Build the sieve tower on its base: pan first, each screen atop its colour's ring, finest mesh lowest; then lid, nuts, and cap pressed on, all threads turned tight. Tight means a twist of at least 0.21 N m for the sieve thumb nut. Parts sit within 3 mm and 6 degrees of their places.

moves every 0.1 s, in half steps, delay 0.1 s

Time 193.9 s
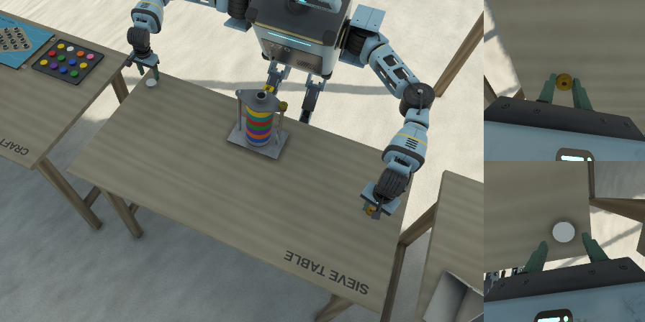C558 R399799543500600500409500542066e424734616 L611794378500600500424500565031e644728448

L424450559503476501500
L424454559500474500500e498472501
L422454560500474500500e488470499
L424454559503474501500e483476497
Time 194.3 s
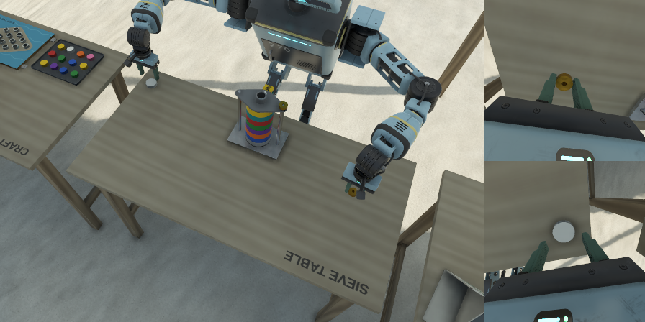C558 R399799543500600500409500542066e424734615 L593781393500600499413501549031e646723450

L422454560503472501500e478476495
L425454561500470500500e472476493
L424450559500468500500e469470495
L425454561503468501500e462468493
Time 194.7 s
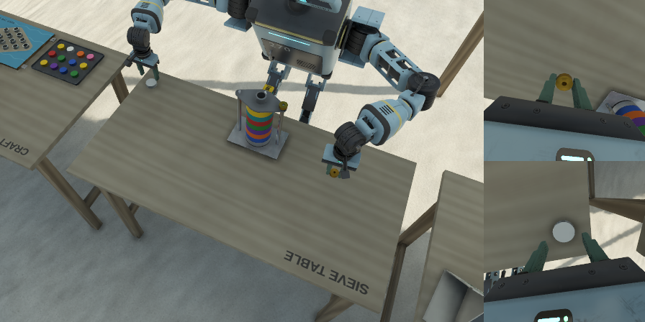C558 R399799543500600500409500542066e423734615 L577771406500600499405500530031e642717448

L424452559501470502500
L426454558500470500500
L425452561500468500500
L425450561500468500500
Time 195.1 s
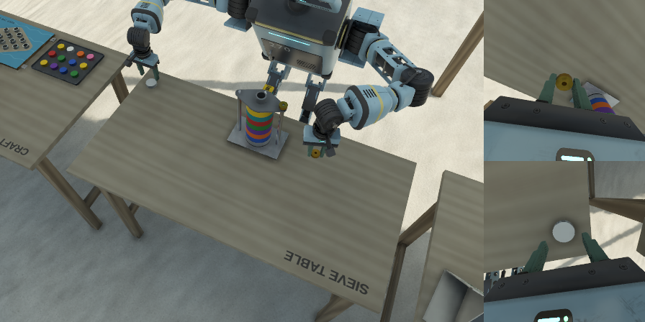C558 R399799543500600500409500542066e423734615 L560761420500600500400500507031e632710447

L425450563501468502500e442460503
L427454562503470501500e439460506
L425456563502470499500e434462509
L425456563500470500500e433464511
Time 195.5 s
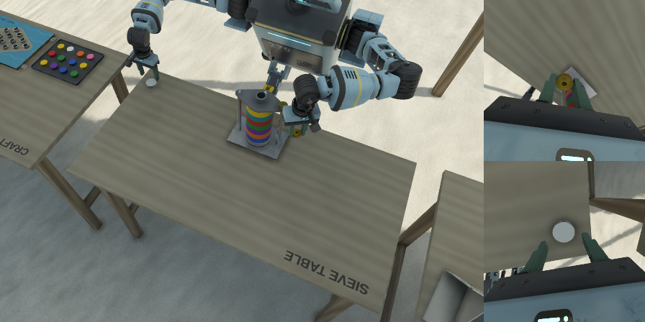C558 R399799543500600500409500542066e423734615 L544750433500600500401500483031e620702447

L424458564500472500500e432466516
L424464566501474502500e430468519
L424468568501474502500e428468525
L424472568500474500500
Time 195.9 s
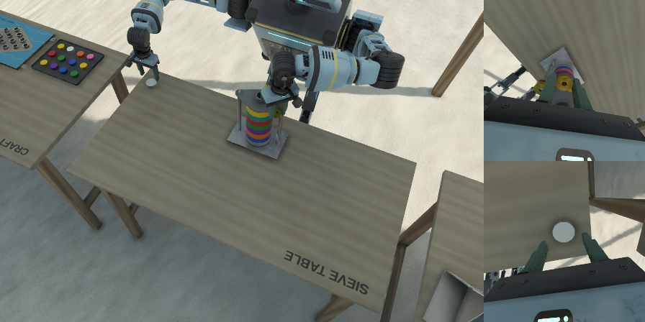C558 R399799543500600500409500542066e424734615 L528741448500600500407501462031e604695451

L424482570500476500500
L421490572500480500500
L424498570500482500500
L433506564500484500500e435490536
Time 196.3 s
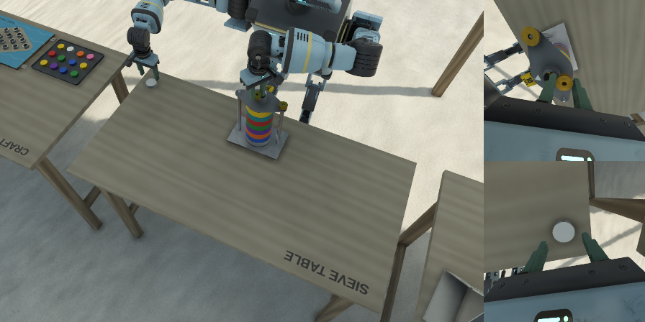C558 R399799543500600500409500542066e424734615 L511737463501600500416501446031e587690457

L447510553501488502500
L464510536499494503500
L479508521
L493504508500498500500
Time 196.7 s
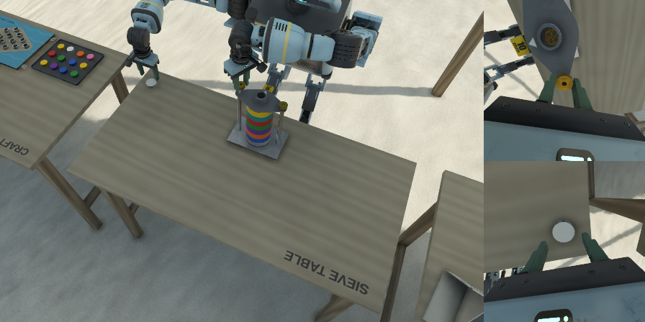C558 R399799543500600500409500542066e424734615 L499739475500600500421500439031e575689464

hold
hold
L500498500
R499506498 L501502502
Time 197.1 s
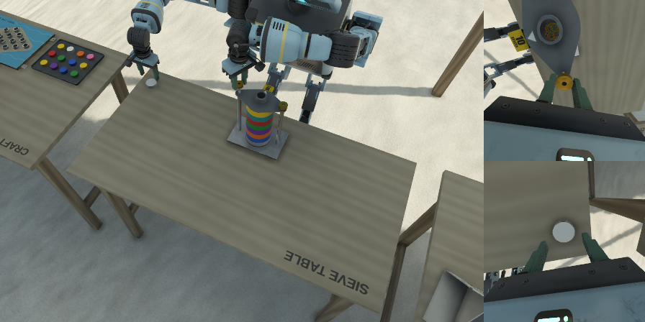C558 R399799543500600500409500542066e424734615 L498740476500600500422500438031e574689464

R498516496 L503510503501500502500
R500528496 L503516503
R501536497 L503516501
R500534500 L500514500
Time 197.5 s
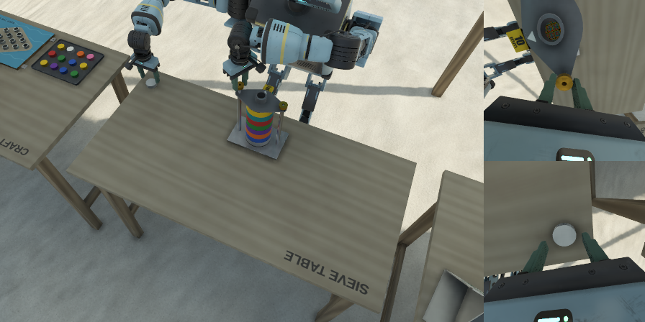C558 R399803543500600500409500542066e423734614 L498742477500600500421500438031e575690464

R498526501 L500510500
R500518500 L500506500
R500510500
hold
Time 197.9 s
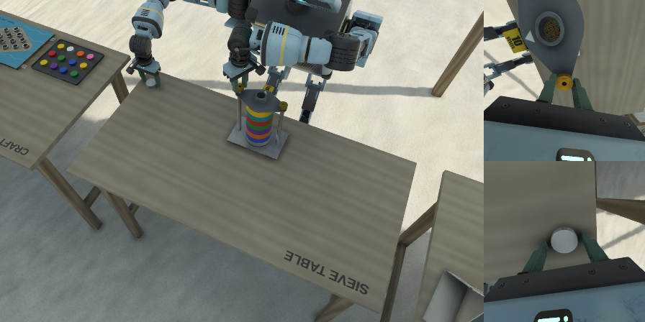C558 R398808543500600500409500542066e422734613 L498744477499600501422500438031e575691463

R500502500
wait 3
R500500500500500500460 L502500499
R500500500500500500460 L502502499
R500500500500500500460 L500506500497500499500
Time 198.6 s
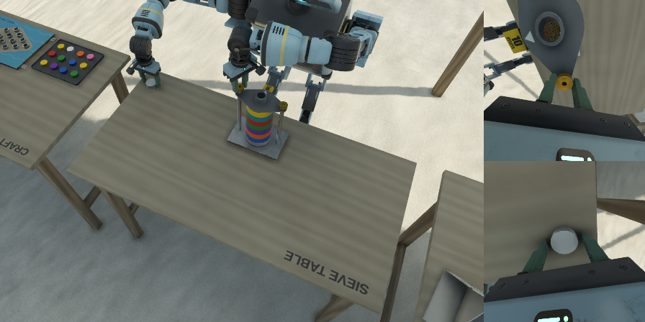C558 R398809543500600500409500542065e422734613 L498744477500600501422500438031e575691463

R500500500500500500460 L500510500
R500500500500500500490 L500510500
R500498500500500500490 L500512500
R500486500500500500490 L500516500
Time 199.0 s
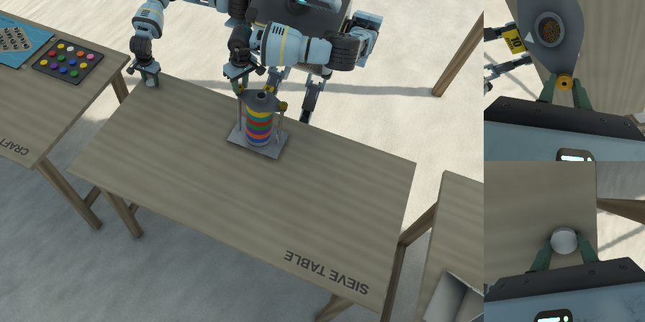C558 R399809543500600500409500542048e422734613 L498745477500600499422499438031e575691463

R503470497 L500518500502504499500
R516454486 L500518500502518499500
R532444474 L499516503500536500500e500508496
R550444460 L499514503500566500500e495514494
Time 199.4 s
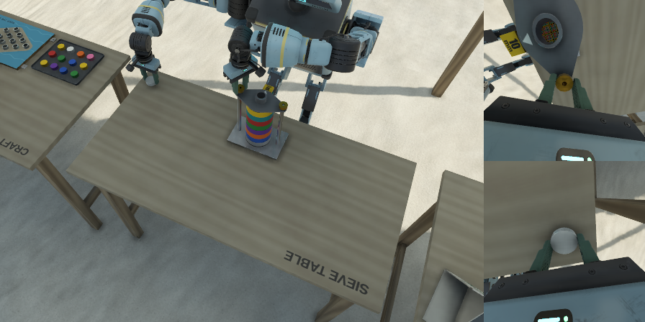C558 R400803542500600500409500542048e423734614 L499745476499600500418499443032e575692462

R562448449 L499510503499592498500e493524490
R569452444 L500502500499606498500e495526489
R573456444 L501502502500610500500
R574460442500500500500 L503502501500610500500
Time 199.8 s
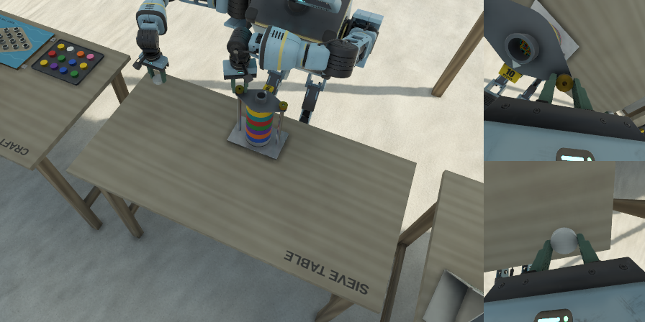C558 R413791532500600500409500542048e420732608 L498747477500600499400500501031e574696460

R576466441e481472436 L503502501502610499500e494524492
R576470441 L503502503501610497500
R576470441 L503502503499612498500e493522494
R571480448 L505504502500610500500
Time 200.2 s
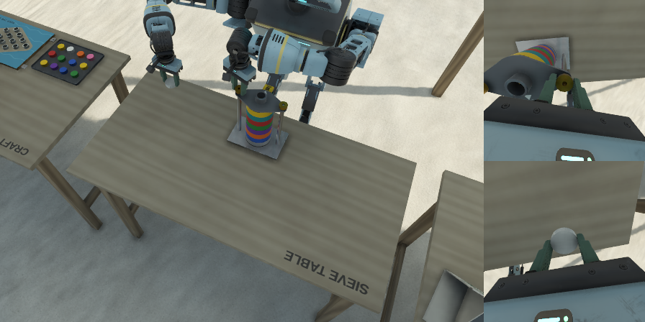C558 R429783519499600500409499542048e416726594 L498747477499600500434500575031e573701458

R562486452 L504502500500610500500e497516495
R545494464 L504500500499608498500
R531496477 L504500500499610498500
R516498488 L504500500499610498500e497514497
